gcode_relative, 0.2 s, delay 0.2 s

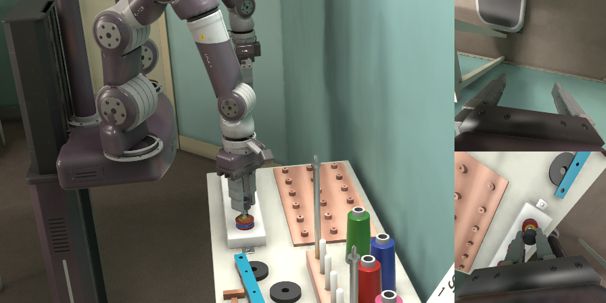R 284 -303 69, 0 0 -100, -75 -66 0, 25. L 357 314 121, 0 0 -100, 0 100 0, 94. Base. Camera 199 -1622 776, 4 91 -41, 99 -8 -7

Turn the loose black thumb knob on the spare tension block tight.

T1 G91 G1 X0.0 Y0.0 Z0.0 A0.0 B0.0 C-24.0 S20.8
